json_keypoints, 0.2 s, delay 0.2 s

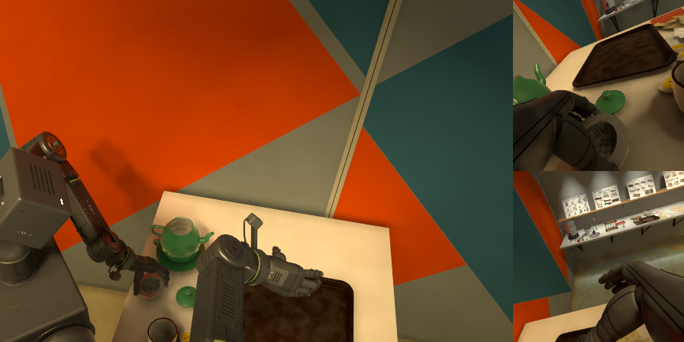R 516 -225 1240, 69 40 -60, 43 -90 -10, 81, tips 13 -10 103, 18 89 104, 3 90 105, -11 90 102, -24 88 86. L 370 152 764, 2 -29 -96, -98 18 -7, 74, tips 12 6 104, 18 -79 105, 3 -80 105, -11 -76 102, -23 -76 91. Base. Camera 23 -654 2092, 46 56 -69, 83 -55 11
{"right": {"points": [432.9, -272.8, 1312.5, 494.2, -179.7, 1245.3, 537.9, -269.9, 1235.7], "thumb": [12.5, -10.3, 103.3], "index": [17.8, 89.0, 104.3], "middle": [3.3, 89.6, 105.3], "ring": [-10.6, 89.9, 102.2], "little": [-23.7, 87.8, 85.8]}, "left": {"points": [368.1, 186.5, 878.5, 324.4, 160.3, 760.2, 416.2, 143.4, 767.0], "thumb": [12.0, 6.4, 104.2], "index": [18.0, -79.5, 104.9], "middle": [3.4, -80.0, 105.5], "ring": [-10.9, -76.0, 101.7], "little": [-23.2, -75.7, 91.5]}, "base": [0.0, 0.0, 0.000]}

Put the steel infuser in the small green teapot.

{"right": {"points": [432.8, -272.5, 1312.4, 494.2, -179.5, 1245.3, 537.9, -269.7, 1235.8]}, "left": {"points": [368.1, 187.5, 909.3, 331.8, 159.6, 791.6, 409.1, 146.1, 797.3], "thumb": [12.4, 0.5, 105.8], "index": [17.7, -75.0, 105.4], "middle": [3.4, -79.3, 105.5], "ring": [-9.9, -74.0, 102.7], "little": [-23.8, -75.9, 91.4]}}
